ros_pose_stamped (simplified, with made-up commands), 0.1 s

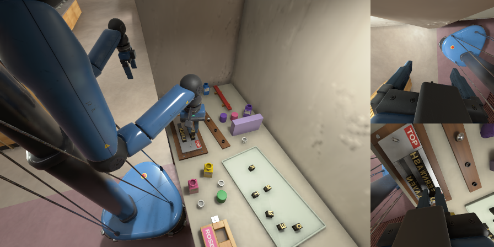R 352 -166 76, 0 -1 -100, 83 -55 0, 17. L 300 329 143, 1 1 -100, -56 -83 -1, 94. Base. Camera 92 -536 629, 34 57 -75, 82 -57 -6
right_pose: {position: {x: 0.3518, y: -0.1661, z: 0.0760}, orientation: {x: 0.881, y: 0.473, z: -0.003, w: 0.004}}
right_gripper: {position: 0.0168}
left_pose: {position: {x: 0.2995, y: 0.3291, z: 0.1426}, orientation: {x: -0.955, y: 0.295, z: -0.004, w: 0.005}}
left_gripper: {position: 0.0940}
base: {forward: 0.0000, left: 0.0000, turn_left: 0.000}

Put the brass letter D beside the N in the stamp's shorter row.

right_pose: {position: {x: 0.3418, y: -0.1101, z: 0.0738}, orientation: {x: 0.846, y: 0.534, z: 0.000, w: -0.001}}
right_gripper: {position: 0.0000}
left_pose: {position: {x: 0.2998, y: 0.3292, z: 0.1426}, orientation: {x: -0.955, y: 0.295, z: -0.005, w: 0.004}}
base: {forward: -0.0001, left: 0.0000, turn_left: 0.000}
